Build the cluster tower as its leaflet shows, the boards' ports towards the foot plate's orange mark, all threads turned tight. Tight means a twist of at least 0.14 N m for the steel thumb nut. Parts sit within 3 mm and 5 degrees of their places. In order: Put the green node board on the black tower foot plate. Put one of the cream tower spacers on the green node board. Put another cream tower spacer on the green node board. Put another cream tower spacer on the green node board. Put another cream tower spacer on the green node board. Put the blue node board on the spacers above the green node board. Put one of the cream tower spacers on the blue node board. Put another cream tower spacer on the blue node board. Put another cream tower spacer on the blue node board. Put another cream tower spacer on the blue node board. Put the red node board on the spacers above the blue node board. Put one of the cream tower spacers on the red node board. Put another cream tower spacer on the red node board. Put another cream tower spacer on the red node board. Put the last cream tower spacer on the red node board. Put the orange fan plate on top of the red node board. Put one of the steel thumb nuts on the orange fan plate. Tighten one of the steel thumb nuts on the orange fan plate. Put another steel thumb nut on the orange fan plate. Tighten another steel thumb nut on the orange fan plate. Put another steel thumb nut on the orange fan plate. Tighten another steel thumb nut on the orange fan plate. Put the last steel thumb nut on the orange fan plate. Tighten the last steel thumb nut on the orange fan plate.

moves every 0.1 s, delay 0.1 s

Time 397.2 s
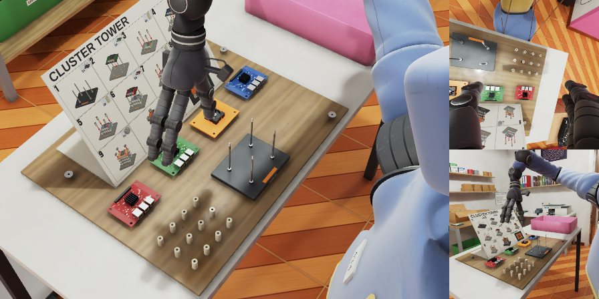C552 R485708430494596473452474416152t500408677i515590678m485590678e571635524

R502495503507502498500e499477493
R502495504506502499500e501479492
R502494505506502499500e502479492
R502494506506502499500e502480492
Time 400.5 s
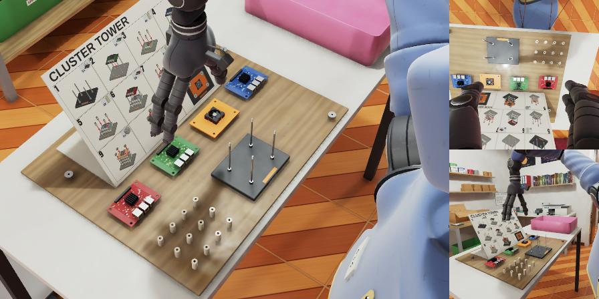C552 R488701441498600499440498420152t500408677i515590678m485590678e575601508

R490499488500497500500 B500500486
R489499488500497500500e487493493 B500500484
R489499488500497500500 B500500483
R488498486500496501500 B500500483
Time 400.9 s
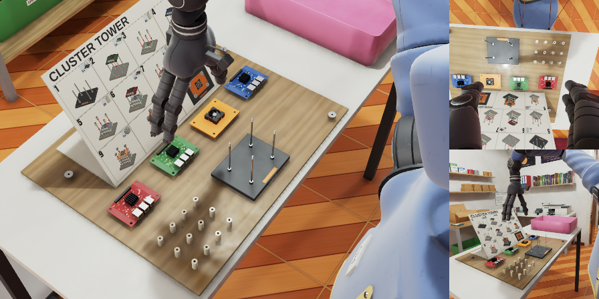C552 R488701441498600500440499420152t500408677i515590678m485590678e577597505

R487498486500496501500 B500500482
R486499485500496500500 B500500480
R485499484500496500500 B500500479
R485498484500496501500e483494492 B500500479
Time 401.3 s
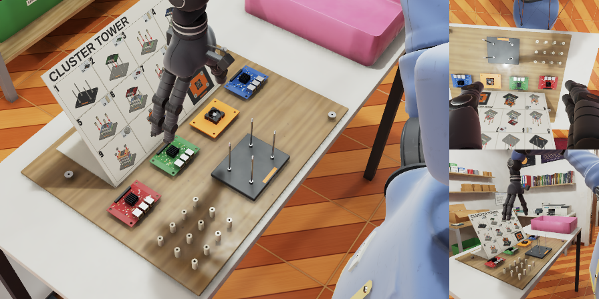C552 R488701441498600500440499420152t500408677i515590678m485590678e578594502

R485498484500496501500e484494493 B500500479
R484499483500496500500e482495494 B500500478
R483499482499495500500e480497493 B500500477
R483499482499495500500e481497493 B500500476
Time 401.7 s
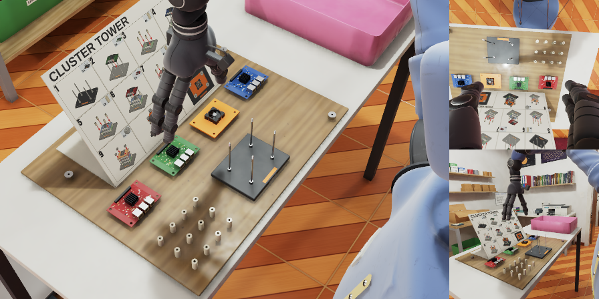C552 R488701441498600500440499420152t500408677i515590678m485590678e580590498

R483498482500495501500e480496493 B500500476
R483499482500495501500e479496493 B500500476
R482499481500495501500 B500500475
R482499481500495500500 B500500475
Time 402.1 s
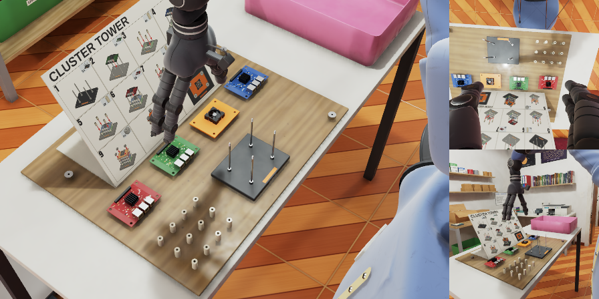C552 R488701441498600500440499420152t500408677i515590678m485590678e582587494

R482498481500495500500 B500500475
R482498481500495501500 B500500475
R482499481500495501500e480497492 B500500475
R482499481500495500500e479496491 B500500475
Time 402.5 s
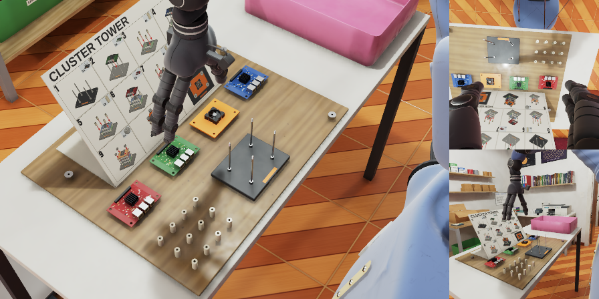C552 R488701441498600500440499420152t500408677i515590678m485590678e584585490

R481499480499495500500e479498492 B500500475
R481499481499495500500e480498493 B500500475
R482499482500496501500 B500500475
R483499481500496501500 B500500475
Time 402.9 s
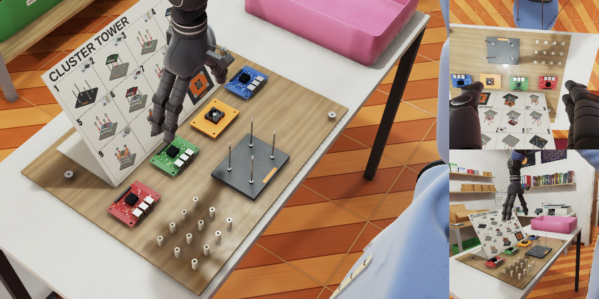C552 R488701441498600500440499420152t500408677i515590678m485590678e586583486

R483499481500495500500 B500500476
R483498483500495500500 B500500477
R482498483500495501500 B500500477
R484499483500496501500e483498493 B500500478
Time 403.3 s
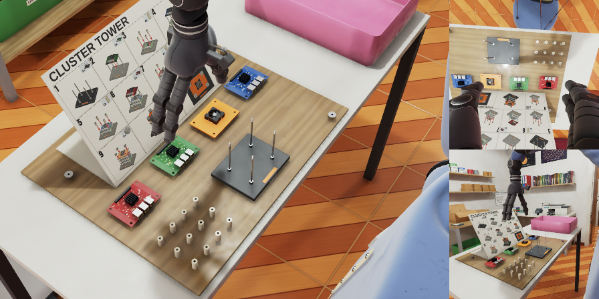C552 R488701441498600499440498420152t500408677i515590678m485590678e588582483

R484499483500496500500 B500500478
R484499484500496500500 B500500479
R485499484500496500500 B500500480
R486499485500496501500 B500500481
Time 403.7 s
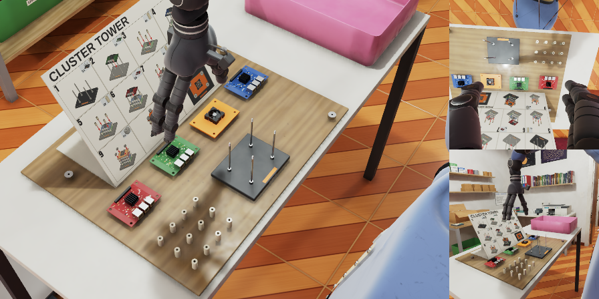C552 R488701441499600500440499420152t500408677i515590678m485590678e589581479

R486499486500496501500 B500500481
R487499487500497500500e487498494 B500500483
R488499487500497500500 B500500484
R489498487500497500500 B500500484
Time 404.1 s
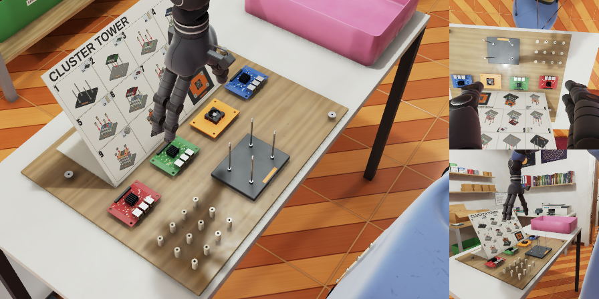C552 R488701442498600500440499420152t500408677i515590678m485590678e590580476

R489498489500497500500 B500500485
R490499490500497500500 B500500487
R491500491 B500500488
R492499491500498501500 B500500489
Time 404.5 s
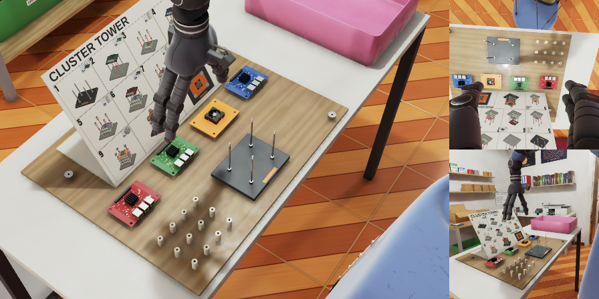C552 R488701442498600500440499420152t500408677i515590678m485590678e591580474

R493499492500498501500 B500500491
R494499493500498500500 B500500492
R495499493 B500500493
R496499494500499500500 B500500495
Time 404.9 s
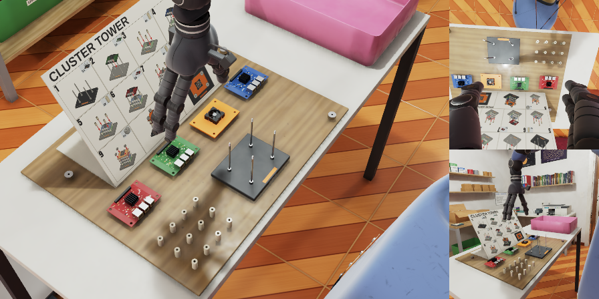C552 R489701442498600499440498420152t500408677i515590678m485590678e592580473

R497499496 B500500496
R497499497 B500500497
hold
hold
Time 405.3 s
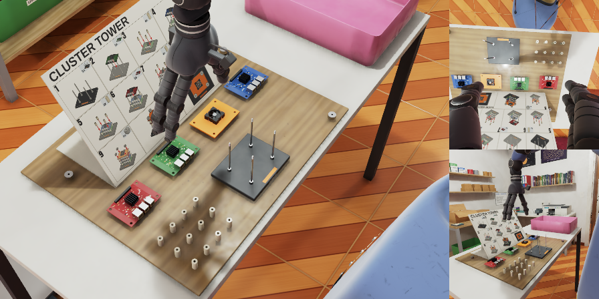C552 R489701442498600499439498420152t500408677i515590678m485590678e592580473

hold
R499504500t500508500i500492500m500492500
R497510502t500512500i500488500m500488500
R493521505t500511500i500489500m500489500
R490530508t500509499i500490499m500490499
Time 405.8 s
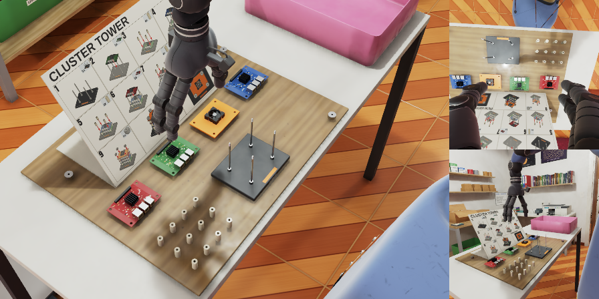C552 R487708444498600499440498420135t500420677i515578679m485578679e589583475

R489539510t500507500i500489500m500489500e479522512
R488544512500500500500t500506500i500490500m500490500e477524512
R487546512t500506500i500495500m500495500e476527513
R487546512t500507500i500497500m500497500e476529513
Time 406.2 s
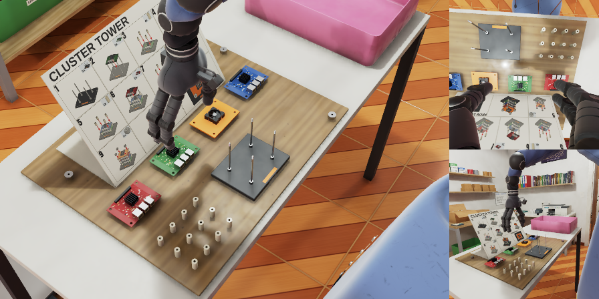C552 R482725449499600499440498420117t500428677i515567678m485567678e579593480

R488546512t500502501i500495500m500495500e477530513
R488545513501500500500t500498500i500498500m500498500e477531512
R488541512t500499500i500499500m500499500e479529510
R490535509t500513500i500491500m500491500e484526509
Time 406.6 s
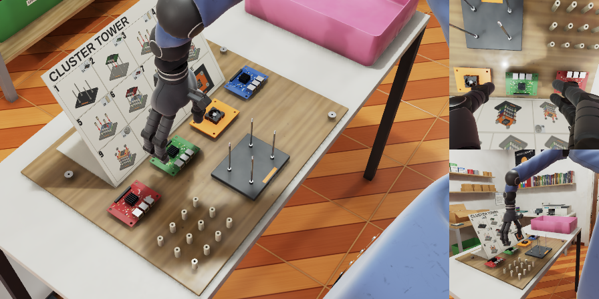C552 R476746455500600499440499420112t500430677i515564678m485564678e569605484

R493524506500500501500t500504499i500501500m500501500e489518506
R496514503e493512504
R498505501e497507503
Rt500498500
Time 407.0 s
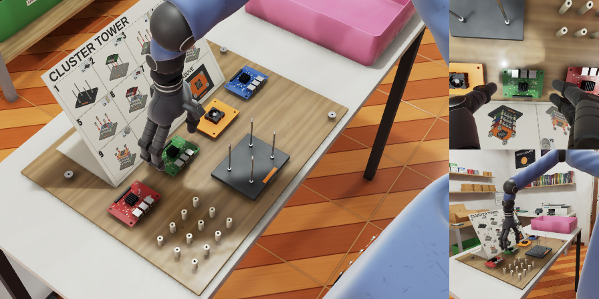C552 R475752457499600498440498420109t500434676i515565678m485565678e566610486

hold
hold
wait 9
R500502499
R500505499500499500500
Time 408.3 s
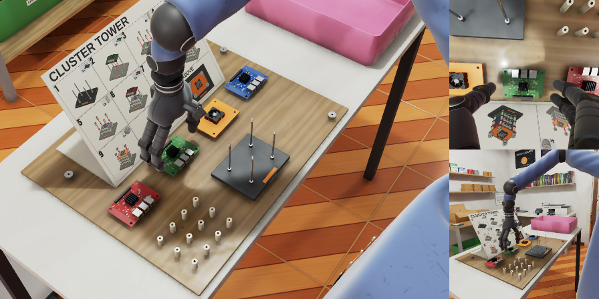C552 R475753457499600498440498420110t500433677i515565678m485565678e566610486

R499509499
R499513499
R499514499501500500500
R500512499
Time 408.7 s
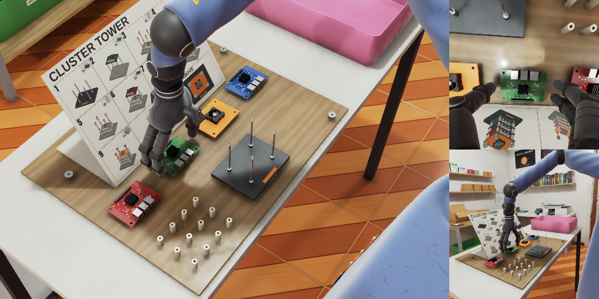C552 R474758457499600499441498420110t500433677i515565678m485565678e564614487

R500508499
R500504499
R500501499
hold
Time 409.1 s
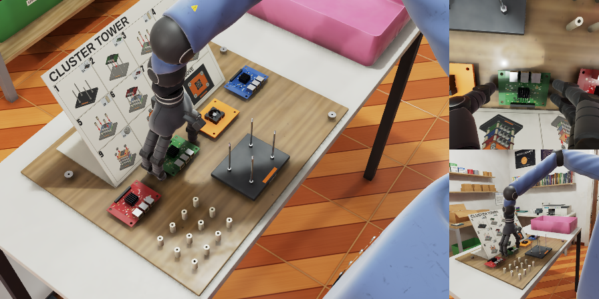C552 R474760457499600499441499420110t500433677i515565678m485565678e563616488

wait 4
R500500498
hold
hold
Rt500506500i500497500m500497500
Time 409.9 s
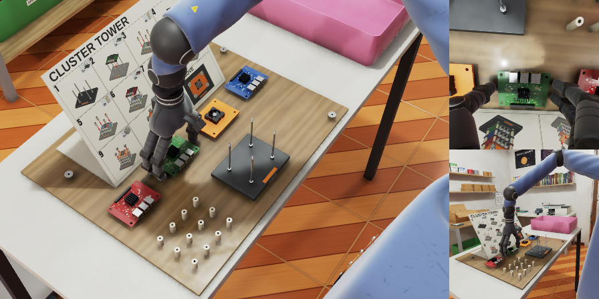C552 R474761457499600499441499420109t500433677i515565678m485565678e563616488

Rt500507500i500496500m500496500
Rt500506500i500496500m500496500
Ri500496500m500496500
Ri500496500m500496500
Ri500495500m500495500
Rt500503500i500495500m500495500
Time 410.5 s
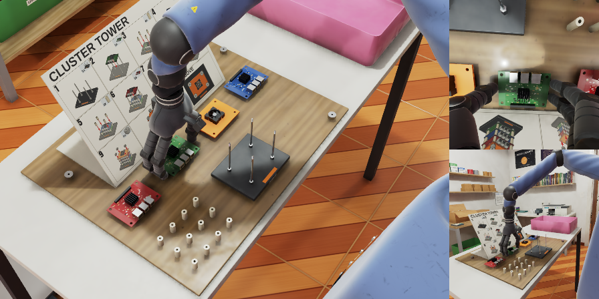C552 R474761457499600499441499420098t500437676i515558678m485558678e563616488

Rt500499500i500495500m500495500
Rt500502500i500499500m500499500
Rt500506500i500498500m500498500
Rt500508500i500498500m500497500
Rt500509501i500495500m500495500
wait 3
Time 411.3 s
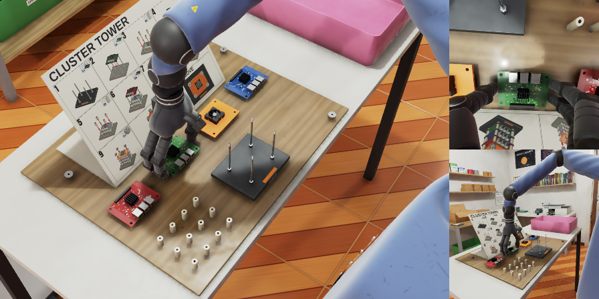C552 R475761457499600499441499420096t500439677i515557678m485557678e563616488

hold
R500499499
R500495499
R500490499
R501480499e506488496
R503472498e510482495
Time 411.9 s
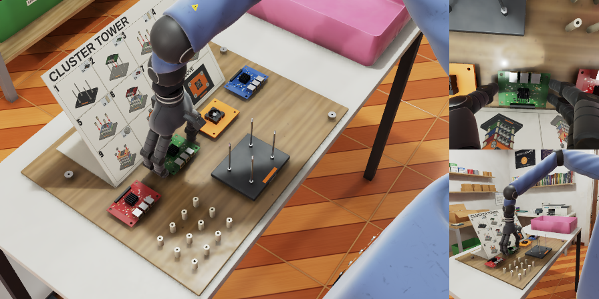C552 R475758457499600499441499420096t500439677i515557678m485557678e565613487

R510465497e518479497
R519464497e526479499
R529464496e534478501
R537466494e539478502
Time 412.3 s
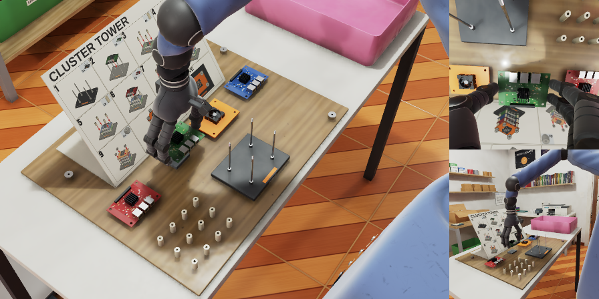C552 R481744456499600499441499420096t500439677i515557678m485557678e576603486

R541467494e542479502
R543470493e543482502
R544477493e543486503
R544484493e541490503
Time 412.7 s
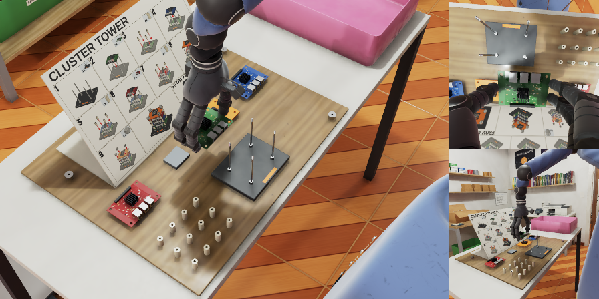C552 R498731454498600500441498420096t500439677i515557678m485557678e595594486

R539493494e534496505
R531500495e525501506
R519504497e513503505
R509504498
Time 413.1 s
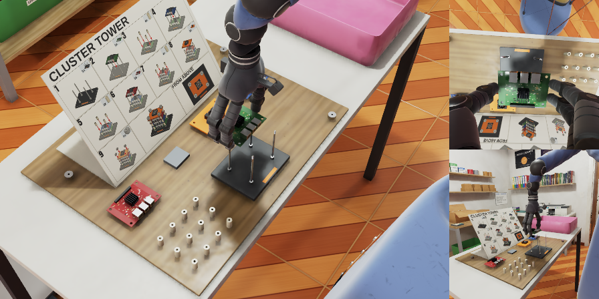C552 R514729452498600499441498420096t500439677i515557678m485557678e607593488

R503502498500499499500
R501500498
hold
hold
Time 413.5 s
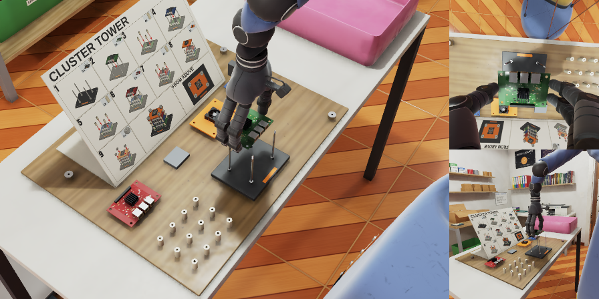C552 R516730452499600499441499419096t500439677i515557678m485557678e607593488

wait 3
R501500497
R503501496
R505503494501501499500
R507505492
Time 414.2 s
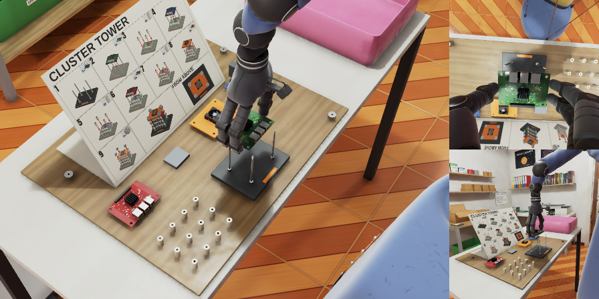C552 R516731451499600499441499419096t500439677i515557678m485557678e606593488

R505506493501500499500
R504506496501500499500
R502505497
R500505498
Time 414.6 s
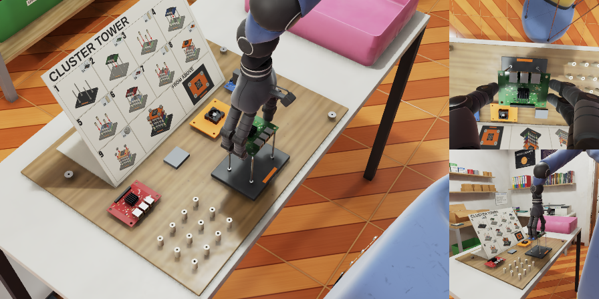C552 R519734449501600501441501420096t500439677i515557678m485557678e604594489

R500503499
R500502499
hold
hold
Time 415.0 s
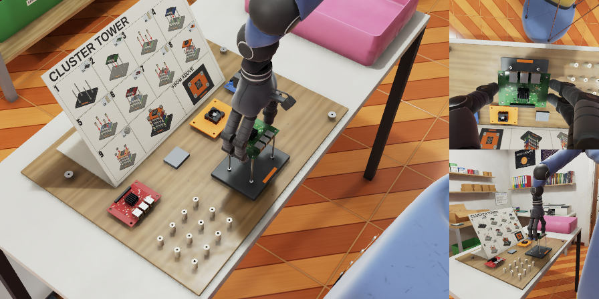C552 R519736449501600501440501420096t500439677i515557678m485557678e604595489

hold
R499500499
R499501499
R500502498
R500503498e499502501
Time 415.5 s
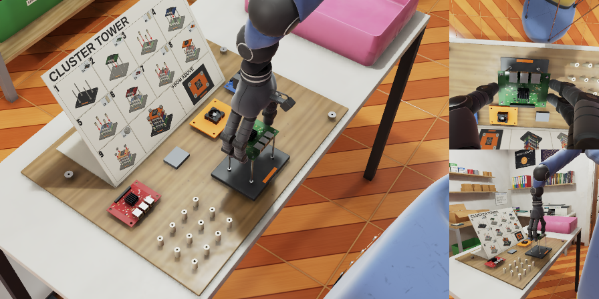C552 R519736449501600501440501420096t500439677i515557678m485557678e603596490

R500503499e499502501
R500502499e500503502
Re501503502
hold
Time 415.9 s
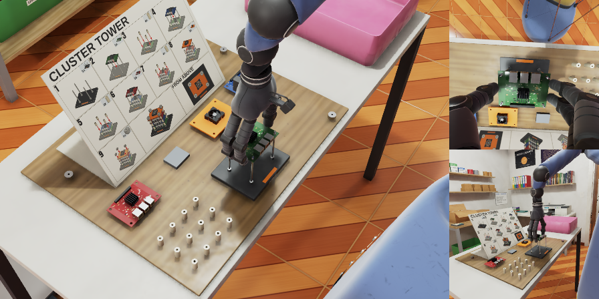C552 R519738449501600501440501420096t500439677i515557678m485557678e603596489

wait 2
R499502498
R500507498
R500513499
R500517499
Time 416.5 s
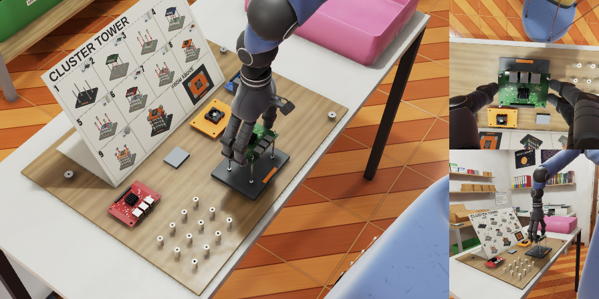C552 R519740449501600501440501420096t500439677i515557678m485557678e601598491

R500520499e491514508
R500521498e490514507
R500522498e490515508
R500520499e492515508
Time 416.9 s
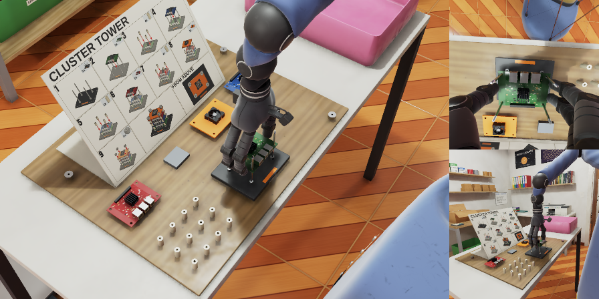C552 R519749449501600500441501420096t500439677i515557678m485557678e596604493

R500516499e494514507
R500512499e496511505
R500507499
R500503499
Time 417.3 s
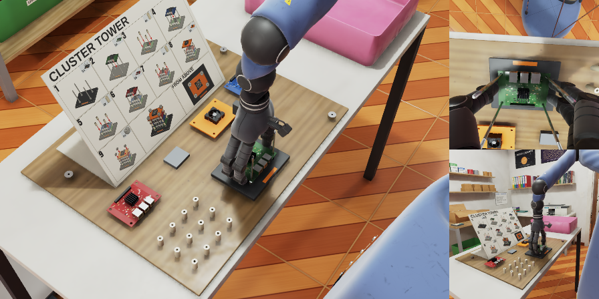C552 R519757449501600501441501420096t500439677i515557678m485557678e593608495

hold
hold
Rt500503500i500497500m500497500
Rt500499500i500499500m500499500
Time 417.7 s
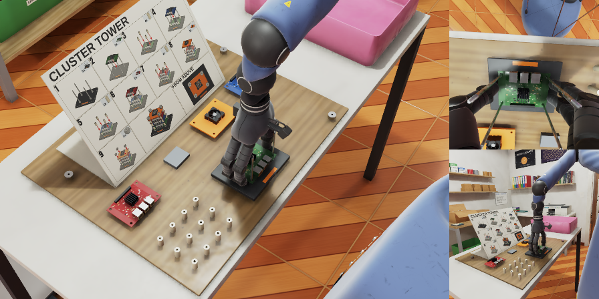C552 R519757449501600500441501420097t500438677i515557678m485558678e594608495

Rt500498500i500502500m500502500
Rt500497500i500503500m500503500
Rt500497500i500504500m500504500
Rt500496500i500507500m500507500
Ri500508500m500508500
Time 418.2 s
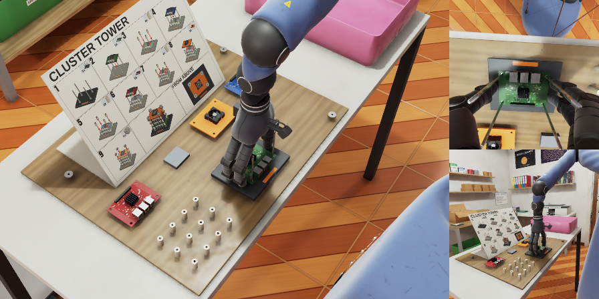C552 R519757449501600500441501420105t500434677i515562678m485562678e594608495

Ri500507500m500507500
Ri500502500
Ri500499500
R500496499m500499500
R500491499m500498500
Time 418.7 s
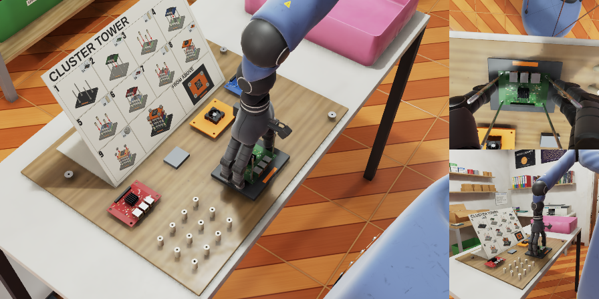C552 R519757449501600501441501420112t500433677i515566678m485568678e594608495

R499486498
R499485498
R500488499m500499500
hold
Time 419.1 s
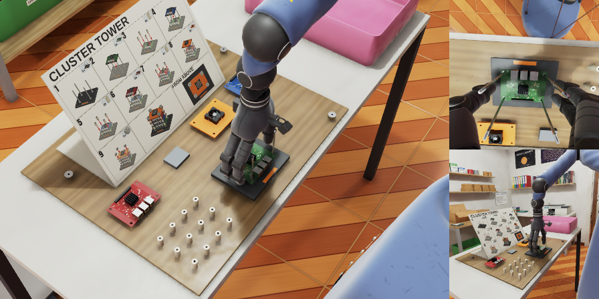C552 R519752449501600501441501420111t500433677i515566678m485566678e596605494

R500498499
hold
hold
R500494499t500508500i500492500m500492500
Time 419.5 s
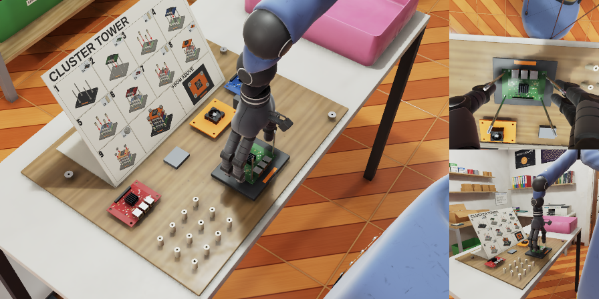C552 R519751449501600501441501420111t500433677i515566678m485566678e596605494

R500488499t500511500i500488500m500488500e506493497
R500479498t500510500i500488500m500488500e510487494
R499471498t500506500i500488500m500488500e514483492
R499463498t500504500i500488500m500488500e518480490
